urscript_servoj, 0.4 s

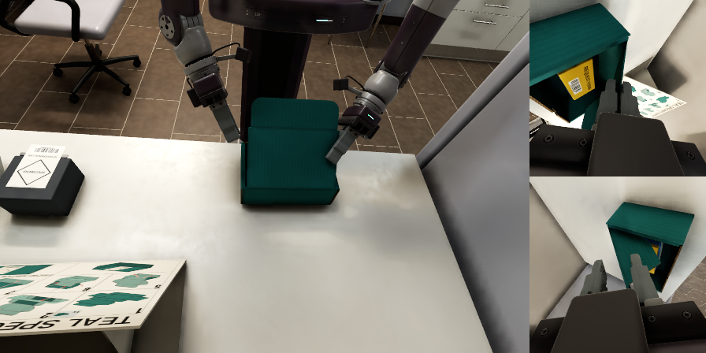R joints 13 3 73 92 115 36 -42, 438 -151 164, 53 44 -73, -81 0 -59, 34. L joints 2 33 51 99 137 55 -63, 463 78 127, 59 -54 -60, 71 0 70, 8. Torso joints 745. Base. Camera 845 -141 607, -55 11 -83, 4 99 10
servoj([0.2201, 0.0453, 1.2702, 1.5972, 2.0004, 0.6363, -0.7330]) # right
rq_move(161) # right
servoj([0.0360, 0.5735, 0.8884, 1.7251, 2.3924, 0.9601, -1.1072]) # left
rq_move(234) # left
set_torso([0.745])
set_base([0.000, 0.000, 0.0000])

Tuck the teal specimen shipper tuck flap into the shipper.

servoj([0.0942, 0.3388, 0.4428, 1.9736, 1.1012, 0.4119, 0.3929]) # right
rq_move(101) # right
servoj([0.0383, 0.5749, 0.8912, 1.7242, 2.3921, 0.9686, -1.1087]) # left
rq_move(244) # left
